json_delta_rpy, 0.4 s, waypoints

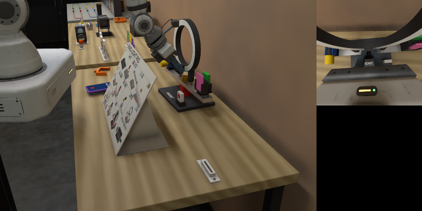R 509 311 843, 56 23 -80, 37 -93 -1, 24. Base. Camera 461 -763 1220, -3 90 -44, 100 2 -2

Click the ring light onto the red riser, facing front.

{"arm": {"position": {"x": -0.5, "y": -0.2, "z": -10.7}, "rotation": {"roll": 0.2, "pitch": -0.5, "yaw": -0.6}, "grip": 0.00}, "base": {"forward": 0.0, "left": 0.0, "turn_left": 0.1}}
